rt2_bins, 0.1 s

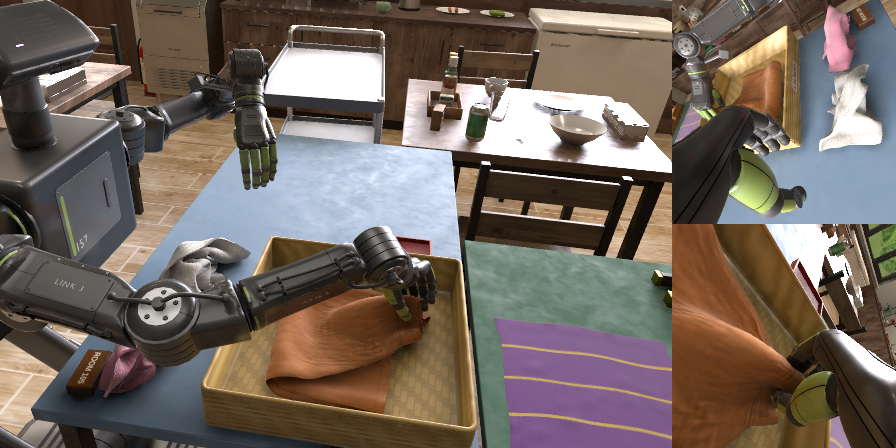R 667 -8 59, 35 1 -94, 4 100 3, 8, tips 17 39 122, 20 62 125, 4 62 125, -13 58 122, -28 60 109. L 315 219 170, 0 1 -100, -41 91 1, 52, tips 15 -14 124, 21 -80 125, 4 -80 125, -12 -81 122, -28 -83 109. Base. Camera 625 -737 667, -11 85 -52, 99 16 5

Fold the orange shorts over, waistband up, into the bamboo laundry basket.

0 124 128 135 127 127 128 255 127 129 128 128 128 128 128 127 128 128 127 127 128 128 128 128 128 128 128 128 128 118 128 128 128 128 128 128 128 128 128 128 128 128 128 128 128 128 128 128
